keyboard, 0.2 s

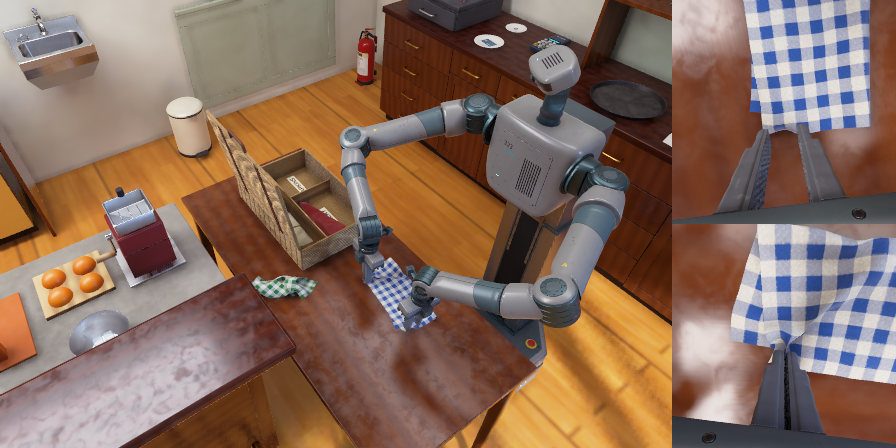R 92 1389 1087, 0 100 0, 48 0 -88, 2. L 227 1359 879, -6 99 11, 87 0 49, 30. Base. Camera 1403, -1 71 70, 100 1 0

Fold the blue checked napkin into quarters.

L> a3 f13 w2 k3 l1
